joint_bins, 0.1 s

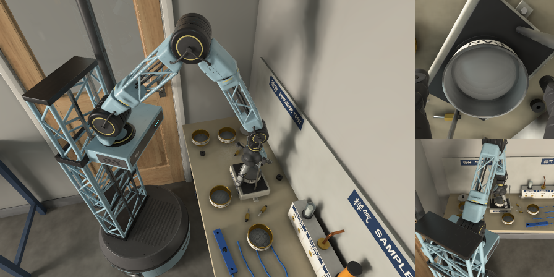R joints -7 42 5 112 -8 27 -43, 655 118 81, 0 0 -100, 48 88 -1, 152, tips 0 -90 177, 30 116 164, 0 89 178, -30 118 163. Torso joints 569. Base. Camera 689 -664 1093, -21 67 -71, 96 28 -2

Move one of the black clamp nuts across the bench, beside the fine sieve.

128 128 128 128 128 128 128 255 128 128 128 128 128 128 128 128 128 128 128 128 128 128 128 128
